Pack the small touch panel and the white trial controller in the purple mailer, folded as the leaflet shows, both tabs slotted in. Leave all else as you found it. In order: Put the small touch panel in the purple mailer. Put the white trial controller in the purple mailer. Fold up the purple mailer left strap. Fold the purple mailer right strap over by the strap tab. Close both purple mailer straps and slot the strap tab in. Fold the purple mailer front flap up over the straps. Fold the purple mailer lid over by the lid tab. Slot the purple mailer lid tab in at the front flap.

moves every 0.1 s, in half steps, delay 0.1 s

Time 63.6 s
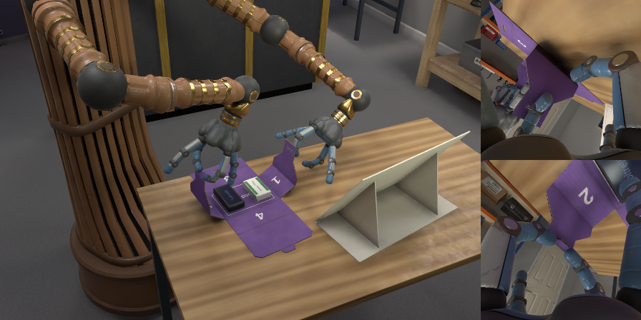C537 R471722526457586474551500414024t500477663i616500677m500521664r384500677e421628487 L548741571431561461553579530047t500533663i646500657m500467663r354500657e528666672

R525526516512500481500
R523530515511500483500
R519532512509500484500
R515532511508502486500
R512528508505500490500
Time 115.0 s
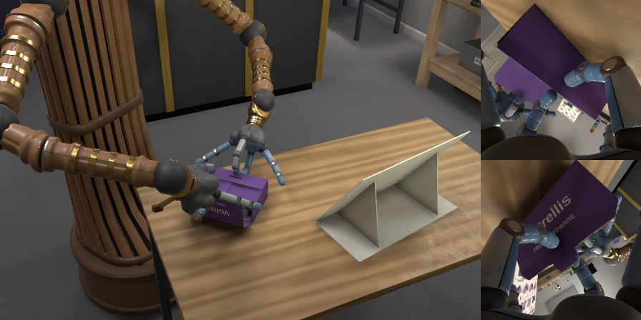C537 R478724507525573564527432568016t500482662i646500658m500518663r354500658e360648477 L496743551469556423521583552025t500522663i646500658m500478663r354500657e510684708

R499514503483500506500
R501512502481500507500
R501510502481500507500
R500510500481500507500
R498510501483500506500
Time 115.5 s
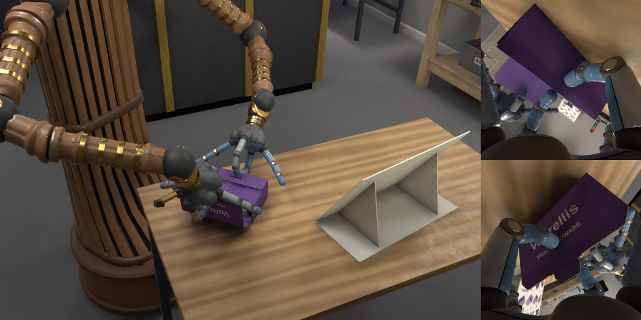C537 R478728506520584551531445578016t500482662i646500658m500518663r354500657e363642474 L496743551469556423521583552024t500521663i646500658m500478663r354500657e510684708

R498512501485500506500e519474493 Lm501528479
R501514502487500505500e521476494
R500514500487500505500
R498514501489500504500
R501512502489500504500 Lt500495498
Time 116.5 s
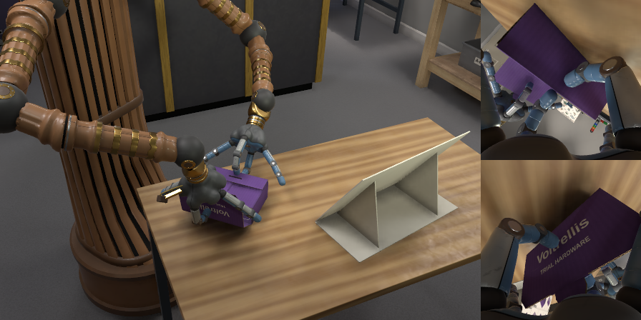C537 R478735505513593534535464586016t500482662i646500658m500518663r354500657e371634472 L496743551469556423521583552024t500521662i646500658m500478663r354500657e510684708

R500480500509500496500 Lt500496498
R498470501516500492500
R498466501522500490500
R497464499526500490500e472526506 Lt500496499
R497464499528500489500
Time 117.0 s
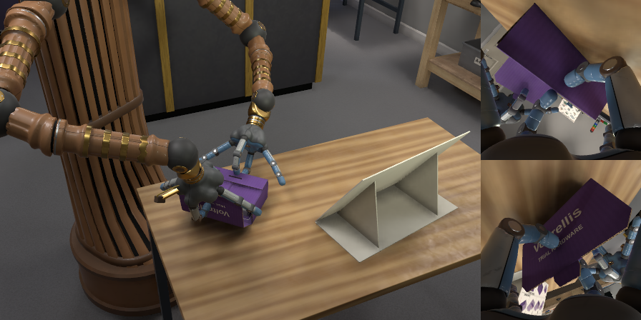C537 R478728506519587546532450581016t500482662i646500658m500518663r354500657e365637473 L496743551470556423521583552024t500521662i646500658m500478663r354500657e510684708

R499458496522500492500
R498456494517500494500
R497456493511500496500e491496499
R495460491507500497500t500498501m500502500
R489476476506500498500t500493501m500507500
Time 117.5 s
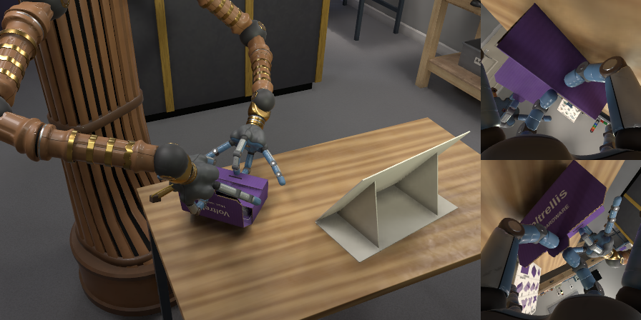C537 R477717504524577559529436571016t500482663i646500658m500518663r354500657e359640474 L496743551470556423521583552024t500521662i646500658m500478663r354500657e510684708

R482498458509500496500t500487500m500513499 Lm501527479
R482532451513500495500t500487500m500514500
R482562458517500494500e509554518
R492584478519500493500t500496500e522564524 Lt500497500
R499594496517500494500e531574531
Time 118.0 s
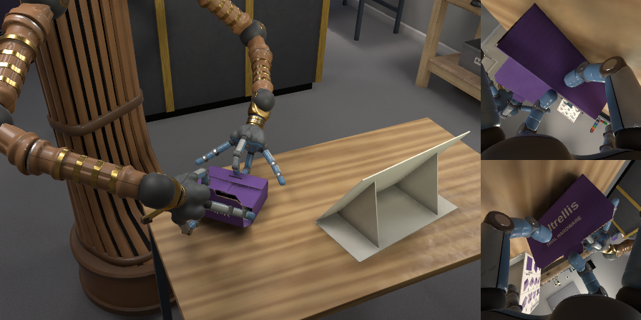C537 R473723494528568568525427563045t500467663i646500658m500532663r354500657e357647476 L496743551470556423521583552024t500521662i646500658m500478663r354500657e510684708

R501588508513500495500e533568530
R501568508509500496500e528548524
R500540506
R500514504500500500500
hold
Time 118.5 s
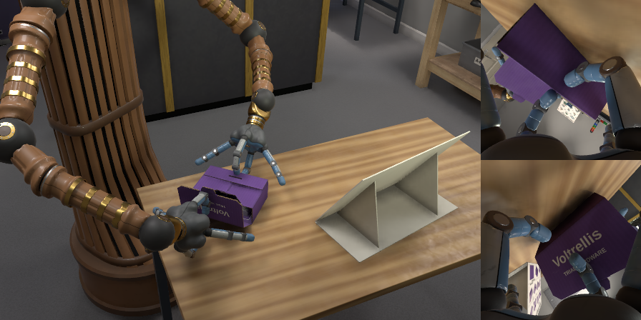C537 R473741495530560574522420555047t500467663i646500658m500533663r354500657e363662483 L496743551470556423521583552024t500521663i646500658m500478663r354500657e510684708

hold
hold
hold
R498472494493500503500t500504500m500495500
R498440488483500506500
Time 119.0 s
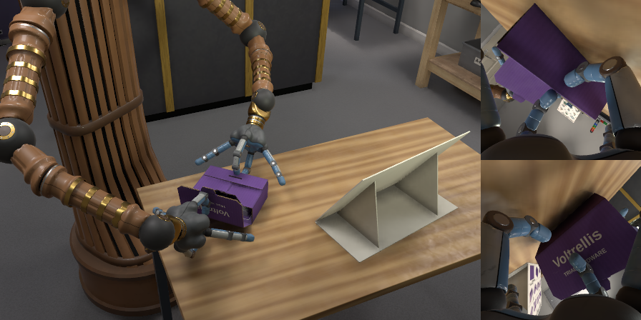C537 R473741495530561574523420556047t500467663i646500658m500533663r354500657e363662483 L496743551470556423521583552024t500521663i646500658m500478663r354500657e510684708

R496414482476500509500m500495500e479416461
R495402487469500514500t500504500m500495500e484394457 Lt500498500
R501406504458500518500t500506500m500495500e492392462
R512420525448500520500m500495500e514416474 Lm502527479
R519438544442500522500t500500499m500499499e544430481
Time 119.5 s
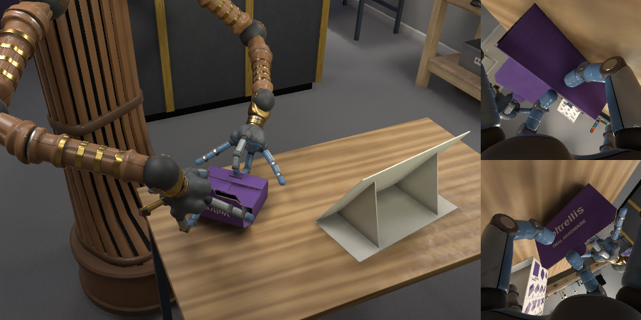C537 R472719492521583551532445577032t500474663i646500658m500526663r354500657e357640474 L496743551470556423521583552024t500521662i646500658m500478663r354500657e510684708

R523454555443500524500t500503498i498500502m500494496r502500502
R520482548454498520500t500501500i500500499m500498500r499500500
R515508535467498515500t500504501m500496501
R507528519479500508500t500503501i500500499m500497502
R501536508489500504500t500504500m500496500
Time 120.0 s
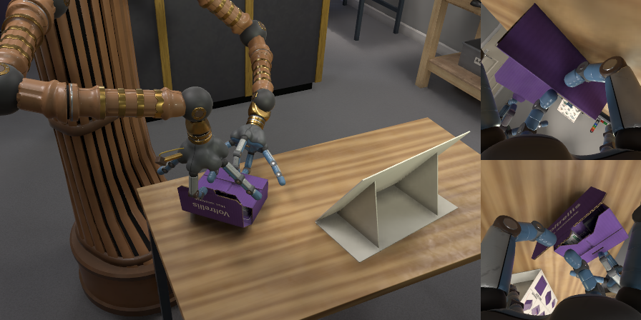C537 R477713502504599511537488592024t500478663i642500661m500521663r354500657e373621470 L496743551469556423521583552024t500521663i646500658m500478663r354500657e510684708

R497526503t500505500m500495500 Lm502526479
Rt500505500m500495500
Rt500505500m500495500r499500499
R501498502t500505500m500495500
Rt500505500m500495500
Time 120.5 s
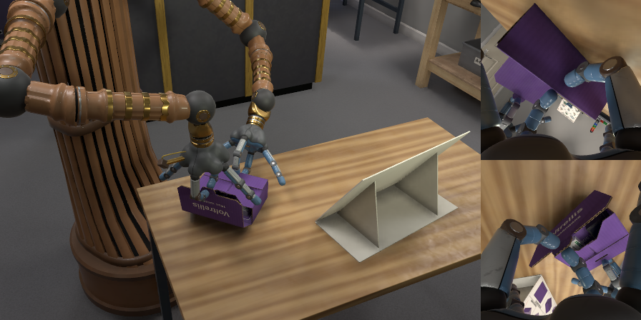C537 R477718502503600509538491592010t500485663i640500662m500515663r355500659e377623471 L496743551470556423521583552024t500521662i646500658m500478663r354500657e510684708

Rt500505500m500495500
Rt500505500m500494499
R498500501498500501500t500505500m500495499
R497502499493500503500t500503497i505500496m500494495r499500499
R498504494485500506500t500508492i502500499m500486487r502500502
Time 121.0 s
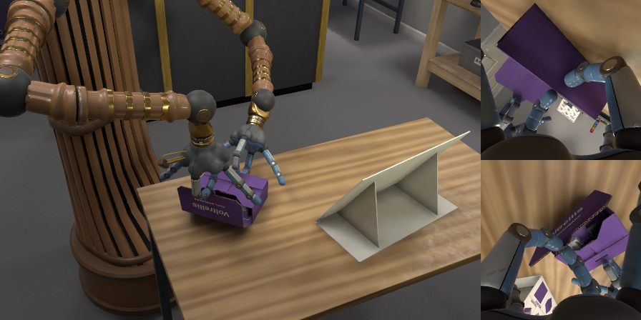C537 R477718502503600507538492592000t500491664i640500662m500510664r355500659e377623471 L496743551470556423521583552024t500521662i646500658m500478663r354500657e510684708

R497506493478500508500t500513487i498500502m500478479r506500505e542472503
R494508489474500510500t500514487i492500506m500478480r509500507
R493510488472500511500t500513489r510500507
R492514486469500514500i492500506m500479482r507500505
R492516484467500515500i492500505
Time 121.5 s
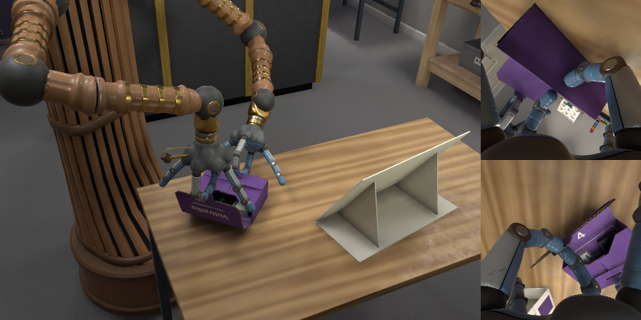C537 R475720498494599486537516591000t500492661i635500666m500508661r370500670e386617472 L496743551470556423521583552024t500521662i646500658m500478663r354500657e510684708

R491520482464500513500i492500505r499500499
R491524482464500513500i493500504e573492524
R491526482465500515500i493500504r498500498
R490528480467500515500i493500504 Lt500499500
R490530478466500513500
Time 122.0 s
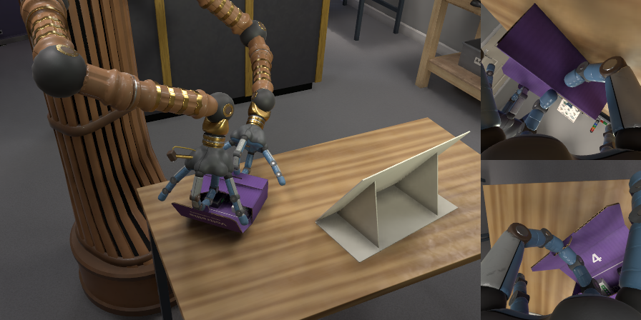C537 R473726492481588456533548581000t500492661i624500673m500508662r376500674e404614477 L496743551469556423521583552024t500521662i646500658m500478663r354500657e510684708

R490534480468498512500i495500502
R491534482471498513500 Lt500498500m502525480
R492534484472500511500
R492532486476500509500i497500501 Lm502525481
R493532488478500508500
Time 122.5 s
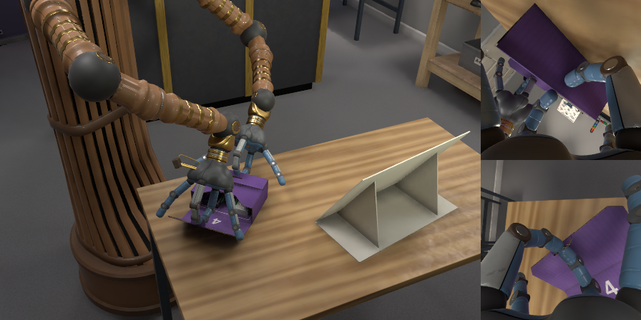C537 R470734486473570434526572565000t500492661i618500676m500508662r377500675e419621485 L496743551470556423521583552024t500522662i646500658m500478662r354500657e510684708

R493530488481500507500
R495526491485500506500
R495520493487500505500
R497512493e520514518 Lm502525482
Rt500515486r494500496
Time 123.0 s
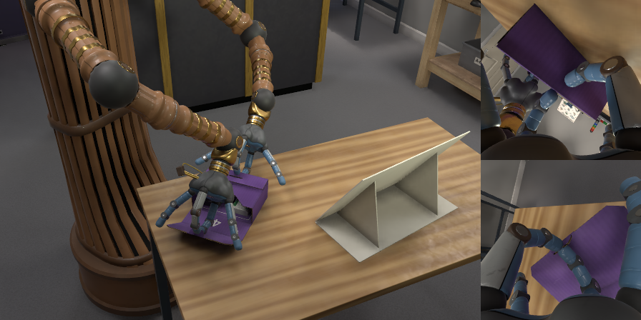C537 R469740484469559425522581554000t500491663i616500677m500507662r377500675e427629491 L497743552470556423521583552024t500522662i646500658m500479662r354500657e510684708

Lm502524482
Lt500497500m502524483
R496502495
R496498495499500503500
R495490498501500502500
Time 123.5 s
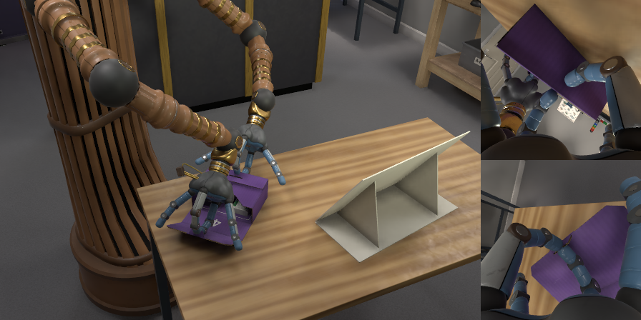C537 R469740484470559425522580555000t500491663i616500677m500507662r376500674e427629491 L497743552469556423521583552024t500522662i646500658m500479662r354500657e510684708

R496480501504500499500 Lm502523484
R501470508509500496500
R504462516515500494500
R506460521519500493500
R508460527519500493500 Lt500497500
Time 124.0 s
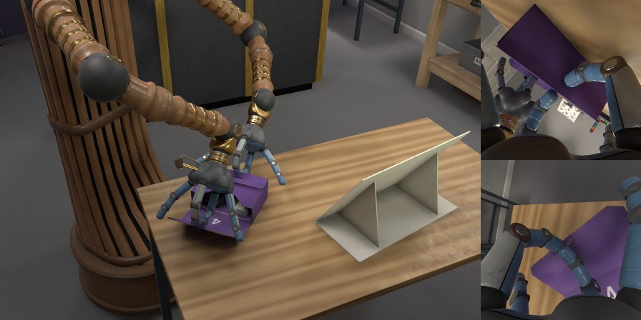C537 R470733487472567432525574563000t500491662i616500677m500507662r376500674e423623487 L497743552469556423521583552024t500522662i646500658m500479662r354500657e510684708

R509462531519500493500e478466482 Lm502523485
R509464531519500493500
R509466531519500493500
R511472530519500493500 Lt500497500
R511476528515500494500 Lm502522485
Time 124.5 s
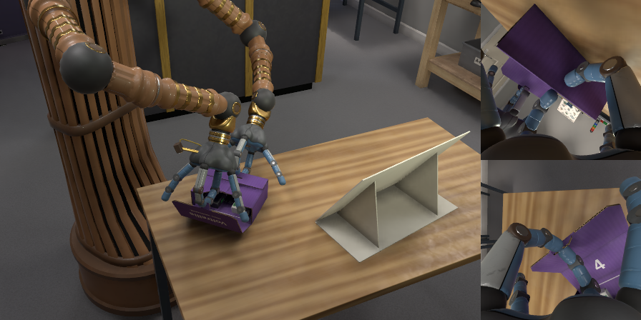C537 R474724495478580444530560574000t500491662i616500677m500507662r376500674e416615483 L497743552469556423521583552024t500522663i646500658m500479662r354500657e510684708

R509480524513500495500m500480483
R506486521511500496500t500512489m500484486r495500497 Lm502522486
R502492512t500505496m500493495r498500499
Rt500499500m500500501r499500500
Rm500501500
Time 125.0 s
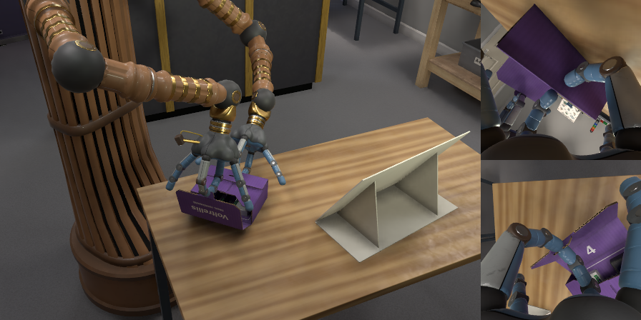C537 R476720501481586452532552579000t500491662i616500677m500508662r374500673e413614481 L497743552469556423521583552024t500521663i646500658m500478662r354500657e510684708

Rt500498500m500502500r501500501
Rt500498499m500502499r502500501
Rt500495499i509500496m500506499r494500497
Rt500489500i517500491m500512500r492500495 Lm502521486
Rt500487501i517500490m500514501r483500488
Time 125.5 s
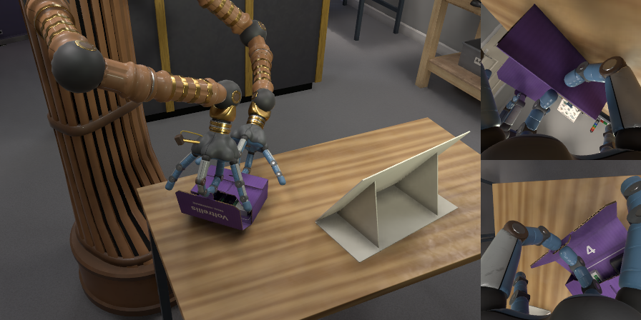C537 R476720501481585452532552579007t500486662i620500675m500512662r377500675e413614481 L497743552469556423521583552024t500521663i646500658m500478662r354500657e510684708

Rt500491501i516500489r488500491
Ri515500489r486500489 Lt500498499m502521487
Ri511500492r489500491
R500496500502500499500t500499500i508500494m500502500
R504480509507500497500t500493500m500508500
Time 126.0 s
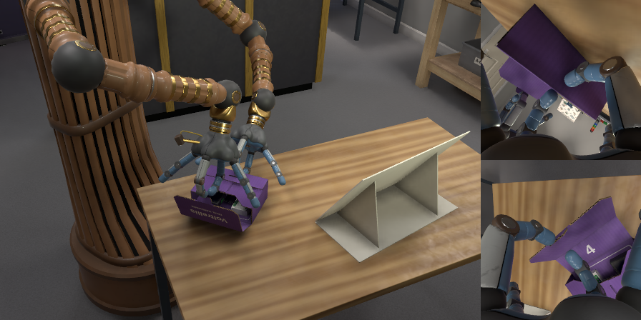C537 R476720501481586452532552579030t500475663i644500660m500525663r357500660e413614481 L497743552469556423521583552024t500522663i646500658m500479662r354500657e510684708

R506460515517500494500t500492500m500508500e476476488
R498454501534500487500r499500499e432460468
R490460478549500482500e382476453
R481470460556502479500e351508451 Lm502520488
R476482449560502477500e347536464
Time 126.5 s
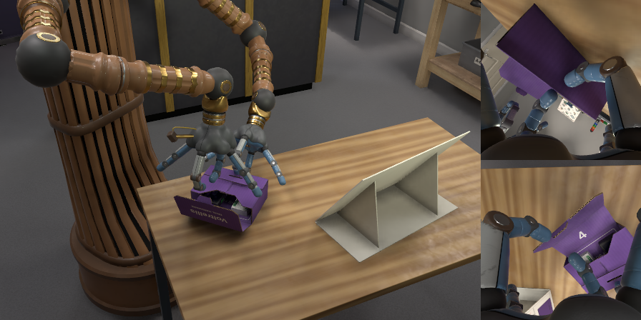C537 R476711501490597478536524590046t500467663i646500658m500533663r354500658e398607475 L497743552469555422521583551023t500522662i646500658m500479662r354500657e510684708

R476496443561500475500
R476504436560500473500
R476522441561502475500
R481536449559502476500
R491560476554502478500e463618527 Lm502519489
